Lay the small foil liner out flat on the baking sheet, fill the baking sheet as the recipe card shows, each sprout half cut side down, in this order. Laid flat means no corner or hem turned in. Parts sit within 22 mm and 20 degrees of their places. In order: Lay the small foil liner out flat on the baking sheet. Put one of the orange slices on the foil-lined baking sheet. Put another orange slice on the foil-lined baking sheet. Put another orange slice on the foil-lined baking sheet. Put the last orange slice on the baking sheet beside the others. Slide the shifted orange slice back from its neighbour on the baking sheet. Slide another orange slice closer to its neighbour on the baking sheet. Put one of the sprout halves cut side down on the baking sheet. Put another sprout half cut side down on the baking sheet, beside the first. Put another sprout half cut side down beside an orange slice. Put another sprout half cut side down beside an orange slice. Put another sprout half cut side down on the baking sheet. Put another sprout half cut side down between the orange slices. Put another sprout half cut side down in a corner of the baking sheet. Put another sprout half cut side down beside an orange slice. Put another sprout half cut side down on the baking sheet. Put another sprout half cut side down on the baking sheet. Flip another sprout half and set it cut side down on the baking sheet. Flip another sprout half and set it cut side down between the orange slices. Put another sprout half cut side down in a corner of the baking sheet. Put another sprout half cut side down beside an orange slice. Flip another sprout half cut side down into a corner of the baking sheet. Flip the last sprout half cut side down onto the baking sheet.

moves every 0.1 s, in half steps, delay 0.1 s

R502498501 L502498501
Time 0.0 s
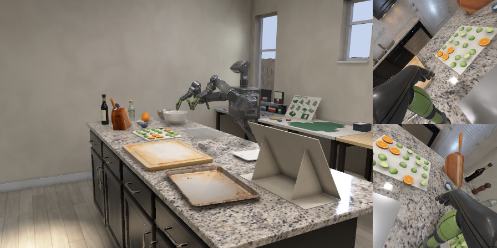C510 R493591923500600499402500478096t515488623i521606624m504606625r487607622l472604602e529577997 L524578827500600501597500523096t515512623i521394624m504394625r487393622l472396602e590561777

R502492501 L502492501
R502480501e500482500 L502480501e498482501
R502468501e500468500 L502468501e500468500
R502466499e500466500 L502466501e500466500
R502480501e500480500 L502478501e498480499
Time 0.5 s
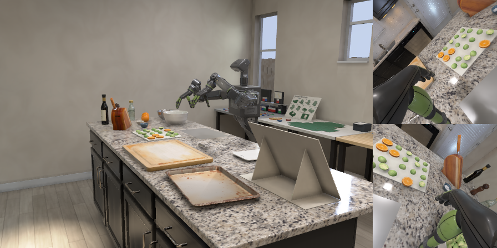C510 R493586923500600499402500478096t515488623i521606624m504606625r487607622l472604602e529573997 L524573827500600501597500523096t515512623i521394624m504394625r487393622l472396602e590557777

hold
R502498501
hold
hold
hold
B498499501
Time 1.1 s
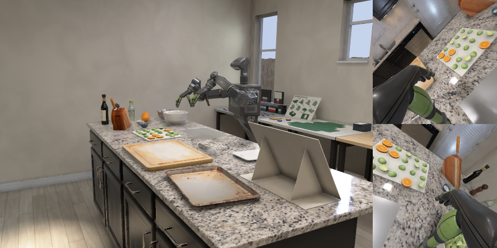C510 R493584923500600500402500478096t515488623i521606624m504606625r487607622l472604602e529571997 L524571827500600501597500523096t515512623i521394624m504394625r487393622l472396602e590554777

B491498504
B480495508
B470492512
B460490516
B452488519
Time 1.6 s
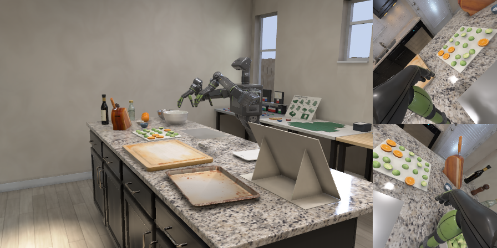C510 R499585923500600500403500476096t515488623i521606624m504606625r487607622l472604602e534570999 L531572828501600501597499525096t515512623i521394624m504394625r487393622l472396602e600554780

B446486521
B440484524
B437483525
B436482526
B436482526
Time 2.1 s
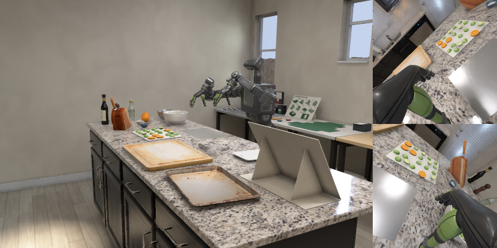C510 R526584929500600500405500468096t515488623i521606624m504606625r487607622l472604602e554571999 L566571836500600501594499533096t515512623i521394624m504394625r487393622l472396602e638554793

B437483525
B440484524
B446486522
B452488520
B459489517
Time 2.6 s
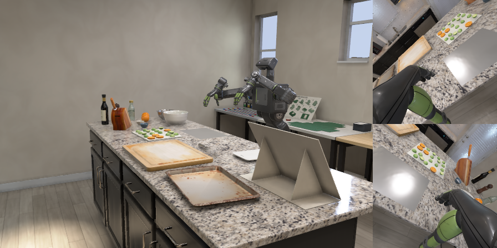C510 R554584937500600499409499459096t515488623i521606624m504606625r487607622l472604602e575571999 L603571849500600501591500541096t515512623i521394624m504394625r487393622l472396602e678554813

B468491513
B478494508
B488497504
hold
hold
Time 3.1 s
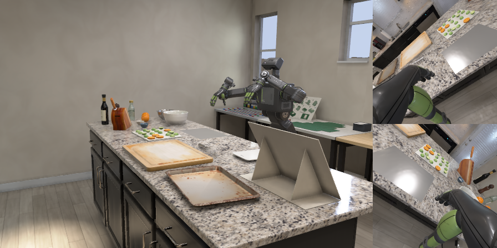C510 R567584943500600499410499455096t515488623i521606624m504606625r487607622l472604602e584571999 L620571857500600500589500545096t515512623i521394624m504394625r487393622l472396602e696555823

hold
hold
hold
hold
hold
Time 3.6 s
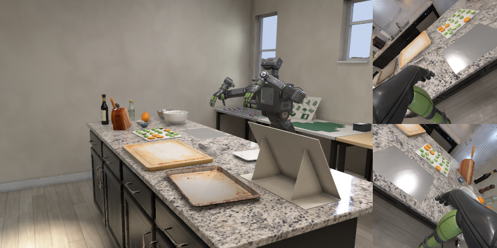C510 R566584942500600500410500455096t515488623i521606624m504606625r487607622l472604602e584571999 L619571856500600501589499545096t515512623i521394624m504394625r487393622l472396602e696554823

hold
hold
Lm500501500
Li498500500m500515500r500508501l500501501
Li496500500m500547485r500538496l502520507
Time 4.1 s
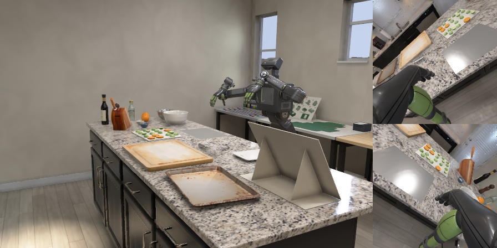C510 R566584942500600500410500455096t515488623i521606624m504606625r487607622l472604602e584571999 L619571856500600501589499545096t515512623i521394624m504394625r487393622l472396602e696554823

Li495500500m501556465r502563471l505552499
Li496500500m502544453r502555450l507563472
Lm502519463r502529450l505544452
Lr501506474l502515459
Lm501501494l500500480
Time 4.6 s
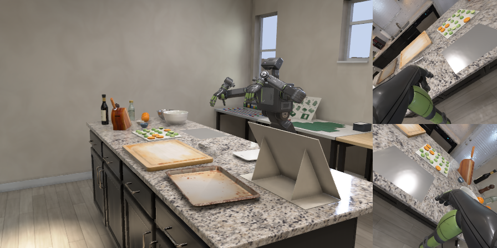C510 R567584942500600499410500455096t515488623i521606624m504606625r487607622l472604602e584571999 L619571856500600501589500545072t515512623i516395624m506455581r489460577l479461580e696554823

Lr501500498
Rm500499500 Lm500500499l501500498
Ri498500500m500485500r500492501l500499501
Ri496500500m500453485r500462496l502480507 Lr500500498
Ri495500500m501444465r502437471l505448499
